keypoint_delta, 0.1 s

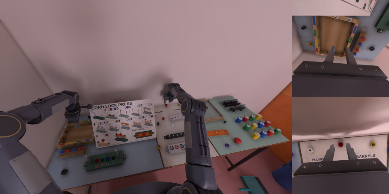R 202 665 729, -6 94 33, 98 0 18, 36. L -449 577 413, -20 98 -6, 29 0 -96, 32. Base. Camera 736, 0 64 77, 100 0 0

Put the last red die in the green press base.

R502505504501500500501500500 L500500500
